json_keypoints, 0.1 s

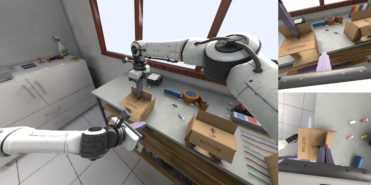R 594 -68 123, 0 -1 -100, 76 -65 1, 2. L 418 -62 67, 52 -60 -60, -76 -66 0, 0. Base. Head -7 38. Camera 155 -11 478, 78 -9 -61, -12 -99 0
{"right": {"points": [593.7, -66.8, 242.8, 585.6, -60.6, 122.7, 602.3, -75.0, 122.9]}, "left": {"points": [354.8, 10.6, 139.2, 410.1, -68.5, 67.2, 425.2, -55.4, 67.2]}, "base": [0.0, 0.0, 0.000], "head": [-0.120, 0.661]}

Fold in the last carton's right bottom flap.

{"right": {"points": [593.4, -67.0, 235.8, 586.1, -60.7, 115.8, 601.2, -73.7, 115.8]}, "left": {"points": [385.8, 14.1, 138.4, 440.5, -65.3, 66.2, 456.1, -51.9, 66.2]}}
